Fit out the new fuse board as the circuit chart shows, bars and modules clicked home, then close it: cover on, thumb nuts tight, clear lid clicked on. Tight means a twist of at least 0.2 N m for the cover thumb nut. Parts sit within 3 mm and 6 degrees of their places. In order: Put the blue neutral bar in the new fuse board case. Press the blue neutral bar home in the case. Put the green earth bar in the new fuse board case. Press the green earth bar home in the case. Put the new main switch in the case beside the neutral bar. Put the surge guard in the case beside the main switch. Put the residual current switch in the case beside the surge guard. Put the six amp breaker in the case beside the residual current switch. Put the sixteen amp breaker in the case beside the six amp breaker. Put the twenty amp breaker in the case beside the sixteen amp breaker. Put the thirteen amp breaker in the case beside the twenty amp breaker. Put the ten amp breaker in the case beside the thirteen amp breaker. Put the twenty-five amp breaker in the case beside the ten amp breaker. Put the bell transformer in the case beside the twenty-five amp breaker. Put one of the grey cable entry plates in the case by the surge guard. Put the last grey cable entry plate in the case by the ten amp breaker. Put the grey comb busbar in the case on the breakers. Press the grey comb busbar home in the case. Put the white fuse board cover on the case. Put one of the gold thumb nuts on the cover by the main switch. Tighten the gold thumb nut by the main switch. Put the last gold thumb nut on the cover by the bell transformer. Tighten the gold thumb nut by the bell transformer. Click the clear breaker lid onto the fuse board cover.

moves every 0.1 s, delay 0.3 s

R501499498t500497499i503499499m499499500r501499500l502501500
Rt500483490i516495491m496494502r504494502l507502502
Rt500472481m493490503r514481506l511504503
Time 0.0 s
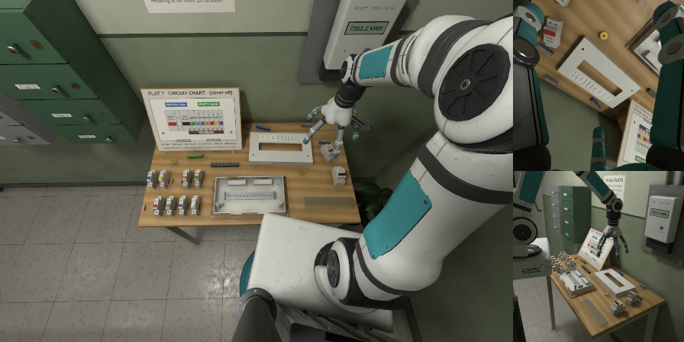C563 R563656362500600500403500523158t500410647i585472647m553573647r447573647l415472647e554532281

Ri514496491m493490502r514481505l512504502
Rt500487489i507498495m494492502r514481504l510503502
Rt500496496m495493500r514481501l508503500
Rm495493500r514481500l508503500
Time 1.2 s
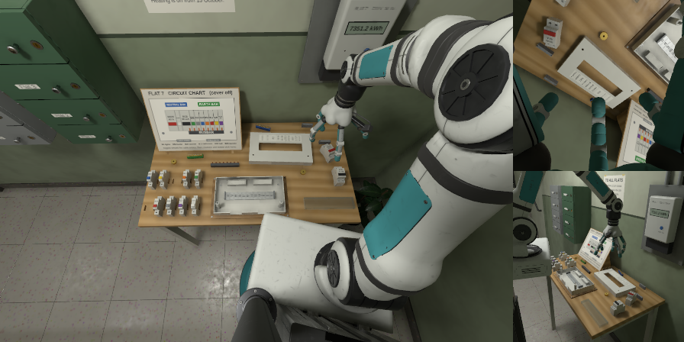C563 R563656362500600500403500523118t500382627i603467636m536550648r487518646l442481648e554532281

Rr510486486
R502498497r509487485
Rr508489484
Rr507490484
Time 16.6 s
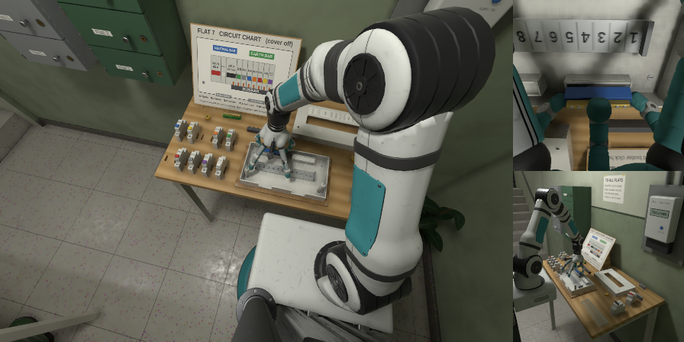C563 R515678356498600495461504592108t500382627i603467636m527539646r513483593l453487646e537539294

R499500495509500498500
R500501495509500498500
R500502496507500499500i501499500m499496500l506499501
R500500498504500499500i502499499m498494500l510498501
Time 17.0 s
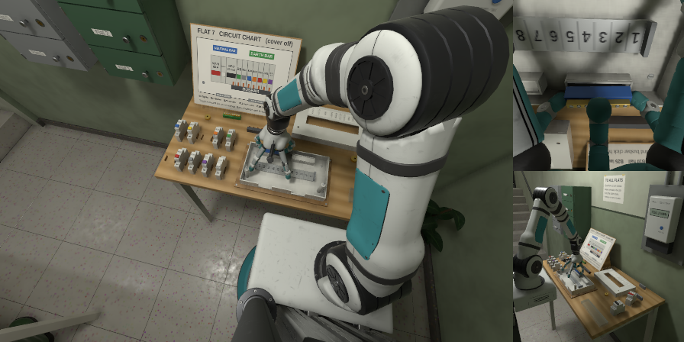C563 R515678355500600502460498591108t500382627i603467636m527539646r513483593l453487646e537538291

Ri504498498m496492500l514497500
R500500498501500500500i505498497m493491499l516500498
Ri506498496m489490498l516505497
Ri507499494m486490496l514510495
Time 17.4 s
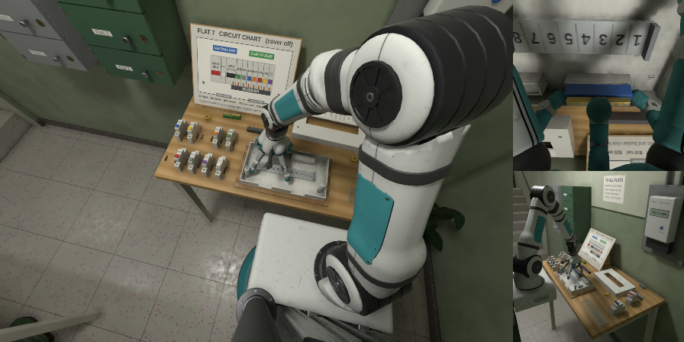C563 R515678354502599511459491591109t500382627i602467637m530538647r513483593l455483648e536536288

R501500498
R501498499498499500500
R501496501497498501500i502500499m496498498l498507499
R502495502497498501500m494497497l497511498
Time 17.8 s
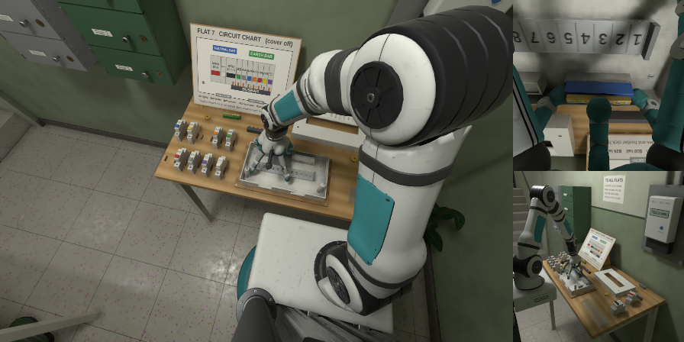C563 R515678354502599512459490591108t500382627i602466637m530537648r513483593l459481647e536536288

R502495502497499501500i501501500m492495496l498514497
R501496501m490493496l503514497
Ri499500500m489491496l510509497
Rm488490498l518503498
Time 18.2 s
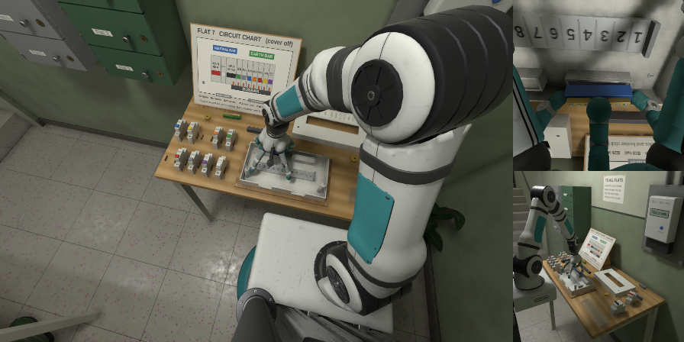C563 R515677355501600508457493590109t500382627i604466635m528539646r513483593l452487647e537536288

R501499499
hold
hold
Ri488504508m498497500l509498499
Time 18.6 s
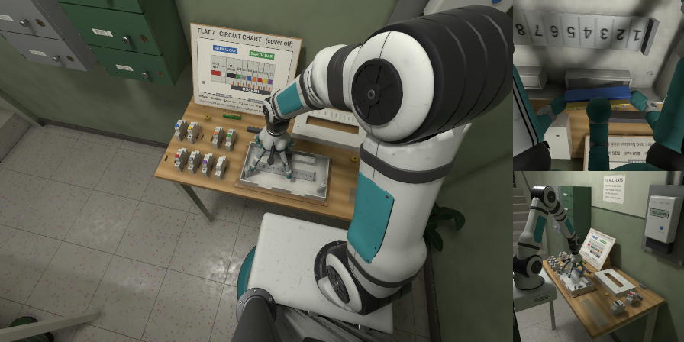C563 R515677355501600507457494590108t500382627i603467636m527538646r513483593l450490646e537537289

Ri480506510m497496500l514497498
Ri479507510m495494499l517498497
Ri479507508m492492498l517502497
Ri478507506m489490497l514509497
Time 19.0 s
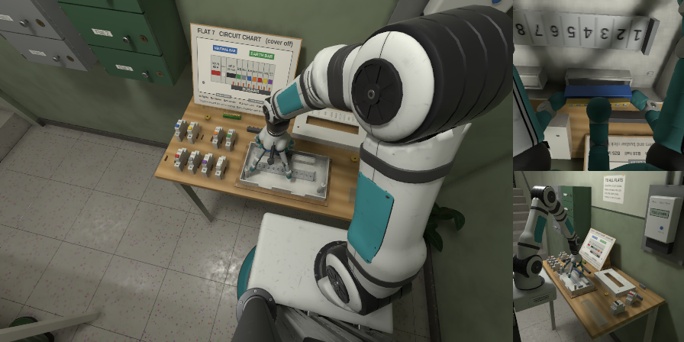C563 R515677355501600507457494590108t500382627i599468639m529538647r513483593l454484647e537537289

Ri480507504m487488495l510516496
Ri485505502m485488495l508518496
Ri489504500m483487495l507518496
Ri491503499m482487495l509518495
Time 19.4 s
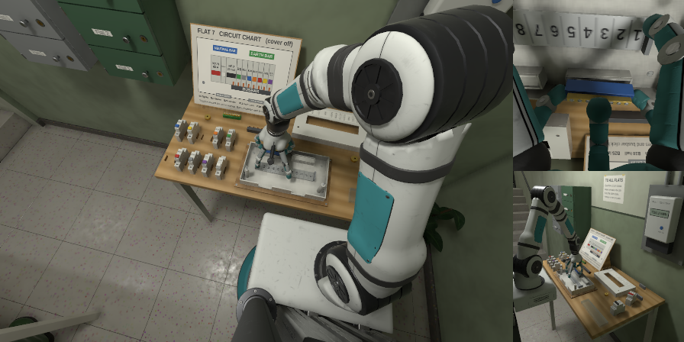C563 R515677355501600507457494590109t500382627i572477649m529539647r513483593l461479647e537537289

hold
hold
hold
R500500496499504502500
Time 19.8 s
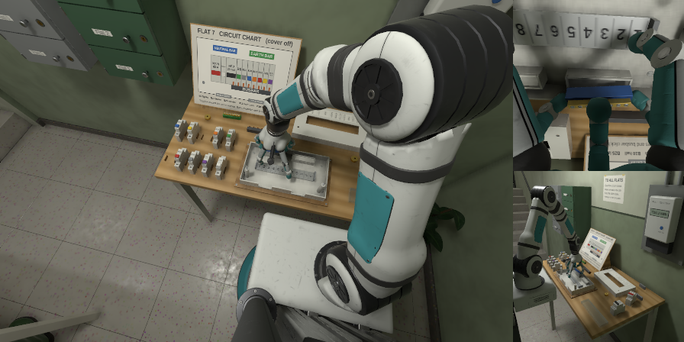C563 R515677356501600507457494590109t500382627i557482650m528539647r513483593l452491647e537537289

R499501494498507503500
R499501495497507503500
R500501497497506502500
R500500498498504501500
